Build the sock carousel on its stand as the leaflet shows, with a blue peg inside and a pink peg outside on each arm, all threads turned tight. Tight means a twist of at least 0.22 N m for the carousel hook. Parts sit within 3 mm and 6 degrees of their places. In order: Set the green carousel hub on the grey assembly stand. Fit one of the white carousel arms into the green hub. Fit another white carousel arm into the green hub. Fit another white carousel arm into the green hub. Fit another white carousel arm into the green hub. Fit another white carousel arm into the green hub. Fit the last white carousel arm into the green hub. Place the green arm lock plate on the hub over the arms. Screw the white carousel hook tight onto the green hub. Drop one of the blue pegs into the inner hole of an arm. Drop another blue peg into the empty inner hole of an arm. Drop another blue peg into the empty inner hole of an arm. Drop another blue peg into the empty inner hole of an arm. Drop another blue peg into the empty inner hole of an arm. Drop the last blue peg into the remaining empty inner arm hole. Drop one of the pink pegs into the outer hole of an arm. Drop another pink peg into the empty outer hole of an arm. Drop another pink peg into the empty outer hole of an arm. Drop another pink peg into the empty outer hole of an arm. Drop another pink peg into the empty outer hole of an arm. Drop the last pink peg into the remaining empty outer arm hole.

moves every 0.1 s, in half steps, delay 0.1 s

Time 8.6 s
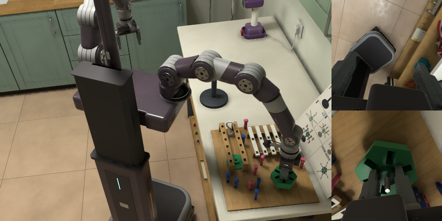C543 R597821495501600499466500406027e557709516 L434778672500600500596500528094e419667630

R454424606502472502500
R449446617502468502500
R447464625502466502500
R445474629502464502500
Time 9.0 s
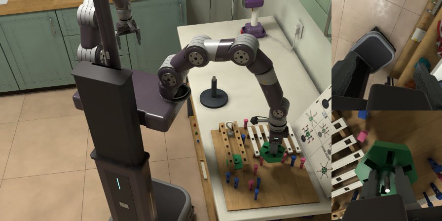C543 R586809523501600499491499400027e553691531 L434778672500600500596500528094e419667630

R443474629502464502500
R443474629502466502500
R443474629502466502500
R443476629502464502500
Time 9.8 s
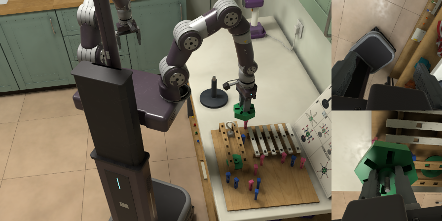C543 R565800573501600499537499407027e540677566 L434778673500600500596500528094e419667630

R445474627502466502500
R445474629502464500500
R445476629504464500500
R445476629504464502500
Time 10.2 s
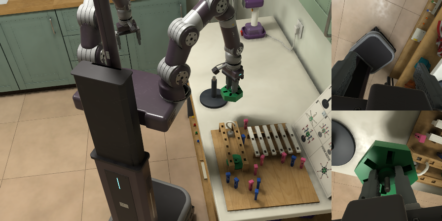C543 R554795600501600499559499419027e530674582 L433778673500600500596500528094e419667630

R447480627502466502500
R449490623502466502500
R452500613504468502500
R463510584504478502500
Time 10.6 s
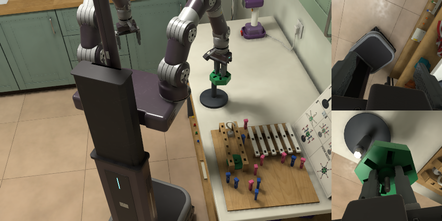C543 R543793626500600499577499436027e522677595 L433778673500600500596500528094e419667630

R477516553502486500500
R489512523502492500500
hold
hold
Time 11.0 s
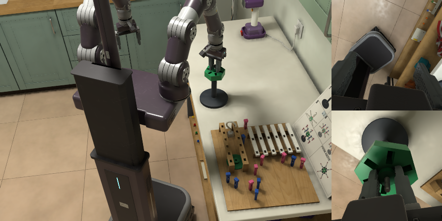C543 R540796633500600500581500441027e520680599 L433778673500600500596500528094e419667630

hold
R496502502
R494506504
R496506504
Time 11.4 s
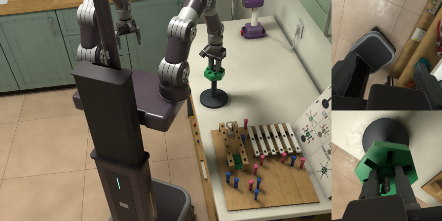C543 R540796634500600500581500441027e520681600 L433778673500600500596500528094e419667630

R498506500
R500506498
R500506496
R500506498
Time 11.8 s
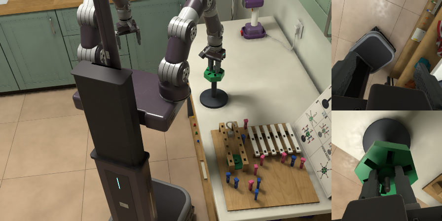C543 R540798634500600500581500441027e521682601 L433778673500600500596500528094e419667630

R498510498
R498512498
R498514498
R500516500
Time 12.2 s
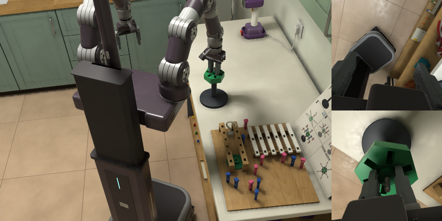C543 R540801634500600500581500441027e521684602 L433778673500600500596500528094e419667630

R500514500
R498508498
R498502498
hold
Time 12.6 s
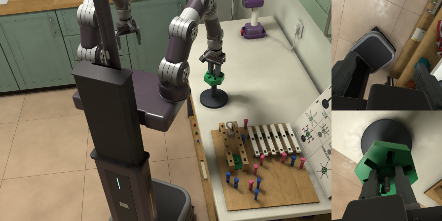C543 R540804634500600500581500441027e522685603 L433778673500600500596500528094e419667630

hold
R498498498500500500513
hold
hold
R500498498
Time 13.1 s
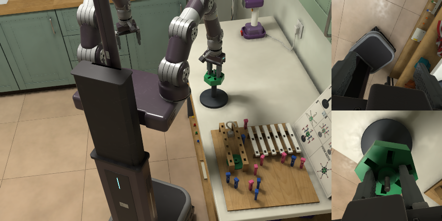C543 R540803634500600500581500441040e522685603 L433778673500600500596500528094e419667630

R500486498
R500466498
R505444486500510500486
R514428467500530500500
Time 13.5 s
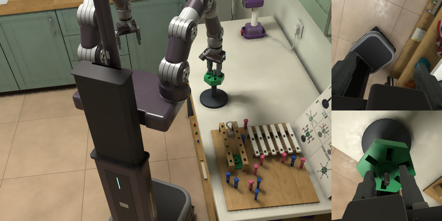C543 R540797633500600500579500439034e521681600 L433778673500600500596500528094e419667630

R528442437500556500500
R541480406498584500500
R550518389498600500500
R555542383498606500500
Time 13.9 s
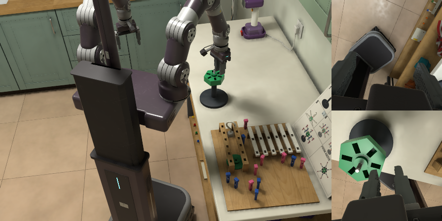C543 R550793613500600501528501404026e525675588 L433778672500600500596500528094e419667630

R553552383498606500500e568520464 Le500502500
R553554383498606500500
R551554383498608498500
R551554383498608498500
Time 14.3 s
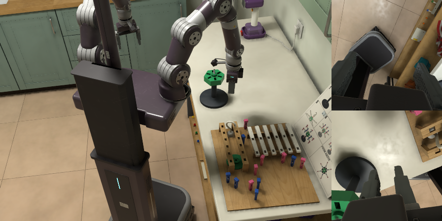C543 R560803592499600501461500408026e539680579 L433778673500600500596500528094e419667630

R551554383498606498500
R553554383498606498500
R550558389498602500500
R546562398498594500500
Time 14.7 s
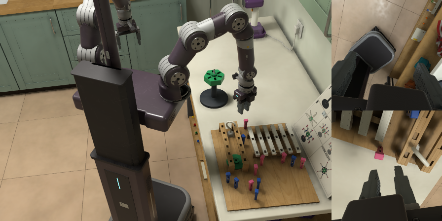C543 R571815568499600501408499460026e553690564 L433778672500600500596500528094e419667630

R534560422496570498500
R519552453496540498500
R505536480498516498500
hold
